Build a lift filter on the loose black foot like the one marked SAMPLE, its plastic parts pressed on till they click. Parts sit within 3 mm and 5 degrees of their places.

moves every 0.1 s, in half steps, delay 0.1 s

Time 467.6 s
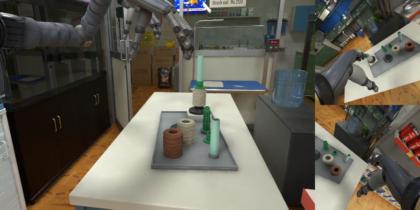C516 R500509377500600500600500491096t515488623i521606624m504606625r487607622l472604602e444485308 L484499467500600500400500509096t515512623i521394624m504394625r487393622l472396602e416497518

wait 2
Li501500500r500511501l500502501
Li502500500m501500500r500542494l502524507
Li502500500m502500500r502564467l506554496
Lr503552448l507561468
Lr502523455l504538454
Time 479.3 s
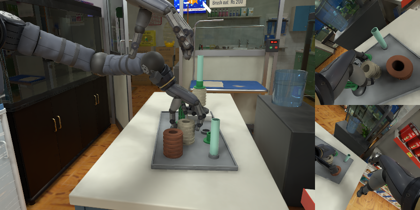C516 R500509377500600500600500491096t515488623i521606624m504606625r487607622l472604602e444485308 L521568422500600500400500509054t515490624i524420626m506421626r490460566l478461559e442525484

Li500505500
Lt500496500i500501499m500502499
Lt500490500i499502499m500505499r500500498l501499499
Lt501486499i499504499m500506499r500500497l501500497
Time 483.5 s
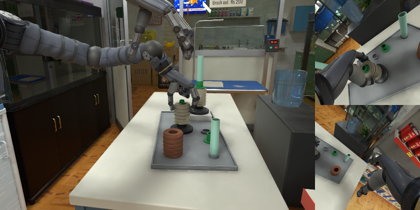C516 R500507376500600500600500491096t515488623i521606624m504606625r487607622l472604602e444484307 L520560447500600501400500509052t515489624i524422626m506422625r490457556l478459551e433520500

R496462446 Lt500502500i500498500m500498500
R495454434 L500494500t500503500i500497500m500497500
R495458434 L500470500t500504500i500496500m500496500
R495470442 L500444494t500505500i500492500m500492500r500502504l500500503
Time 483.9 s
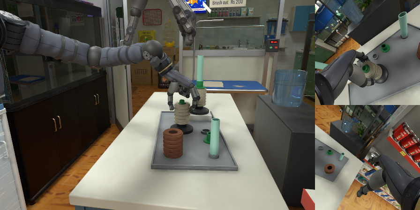C516 R499499363500600500600500491096t515488623i521606624m504606625r487607622l472604602e440481299 L520558447500600501400500509058t515492624i524419626m506419625r490457556l478459551e433519500

R495490459 L511442469t500502500r500501504l500501503
R498506476 L522454437r500502507l501502506
R500510489 L531470416l500501504
L534482405r500500504l500500503
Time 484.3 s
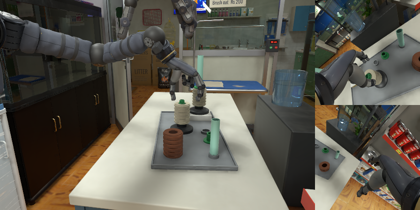C516 R498498357500600500600500491096t515488623i521606624m504606625r487607622l472604602e438481294 L524548436500600501400500509067t515494624i524412626m506413625r490459562l478460556e441517491

L534488402r500500502l500500502
L534488402r500500502e548486416
L534488402e542482413
L534492402r500500502l501500501e537482410
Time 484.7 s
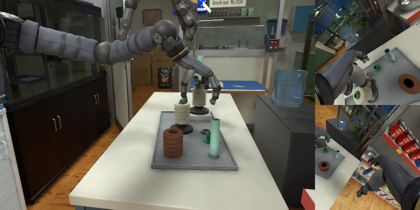C516 R498498357500600500600500491096t515488623i521606624m504606625r487607622l472604602e438482294 L531546417500600501400500509067t515494624i524412626m506413625r490459565l478460558e449515478

L530500409
L526506422
L519514449499500499500l500501501
L509520473
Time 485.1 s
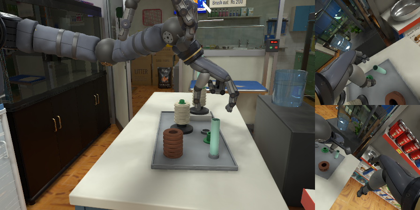C516 R498499357500600500600500491096t515488623i521606624m504606625r487607622l472604602e438481294 L537546399500600501400500509067t515494624i524412626m506413625r490459566l479460559e456512459

L503516491
R500500503
hold
hold
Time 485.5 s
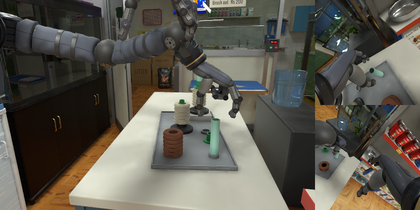C516 R498498357500600500600500491096t515488623i521606624m504606625r487607622l472604602e438481294 L538549397500600500400500509067t515494624i524412626m506413625r490459566l479461560e456513455

L499518501t500496500i500503500m500504500
L499536501t500495500i500504500m500505500
L499544501t500495500i500504500m500505500
L500542500t500496500i500505500m500505500
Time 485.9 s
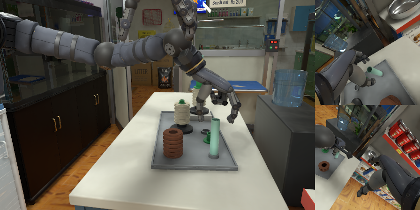C516 R498499357500600500600500491096t515488623i521606624m504606625r487607622l472604602e438482294 L538554397500600500400500509060t515490624i524415626m506416625r490459566l479461560e456515455

L500542500t500496500i500504500m500505500
L500538500t500496500i500505500m500505500
L499536499t500496500i500505500m500505500
L500534500t500496500i500505500m500505500
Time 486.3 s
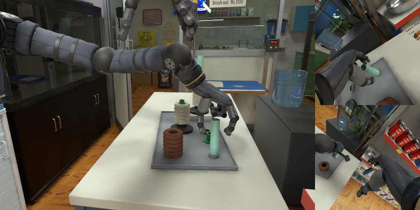C516 R498499357500600500600500491096t515488623i521606624m504606625r487607622l472604602e438482294 L538562397500600500400500509049t515486624i524421626m506422626r490459566l479461560e454519455

L499532501t500496500i500506500m500505500
L499530501t500496500i500506500m500505500
L500524500t500496500i500506500m500505500
L500522500t500496500i500506500m500505500
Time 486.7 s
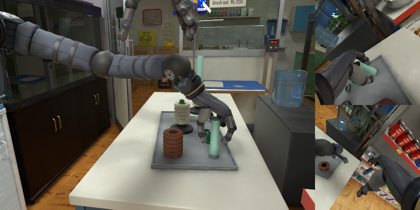C516 R498499357500600500600500491096t515488623i521606624m504606625r487607622l472604602e438482294 L538570397500600500400500509037t515481624i524429626m506429626r490459566l479461560e453523454

L500518500t500496500i500506500m500505500
L500514500t500495500i500506500m500505500
L500508500t500495500i500506500m500506500
Lt500495500i500506500m500506500
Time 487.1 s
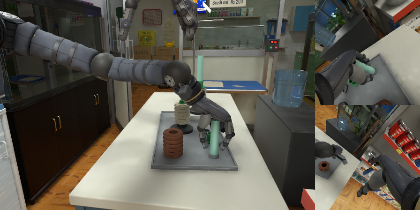C516 R498499357500600500600500491096t515488623i521606624m504606625r487607622l472604602e438482294 L538573397500600500400500509025t515475625i524436626m506436626r490459566l479461560e453524453

L499504501t500495500i500506500m500506500
Lt500495500i500506500m500506500
L500500500t500499499i499502499m500501499
Lt500493498i499504498m500503498r500500499l500500499
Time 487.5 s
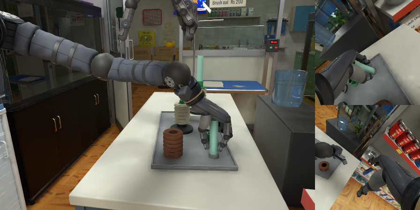C516 R498499357500600500600500491096t515488623i521606624m504606625r487607622l472604602e438482294 L538573397500600500400500509018t515473625i524441626m506440626r490459566l479461560e453524454

Lt501487496i498505497m500505497r500500497l501500497
Lt501484496i499507498m499506497
Lr500500497l501499497
Lm499507497r500500497l501499497
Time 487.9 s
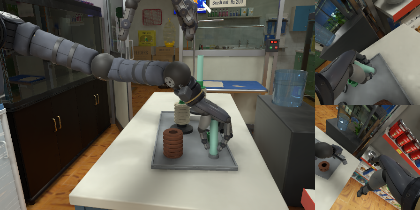C516 R498499357500600500600500491096t515488623i521606624m504606625r487607622l472604602e438482294 L538573397500600500400500509016t515471624i524441626m506441625r490459563l479461557e453524453

L500496500i498508497r500500497
L500480500r500500497l500500498e506486506
L501462504r500500497l500500498
L505450527
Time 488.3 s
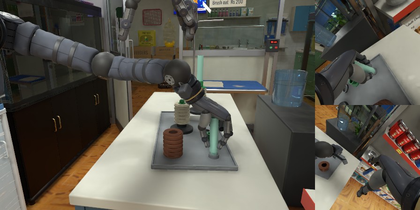C516 R498499357500600500600500491096t515488623i521606624m504606625r487607622l472604602e438482294 L538569397500600500400500509015t515471624i524441625m506441625r490459560l479460554e453522455

L505452552r500499497l500499498
L508460575
L513472585
L513486582m500506498r499499499l500499499
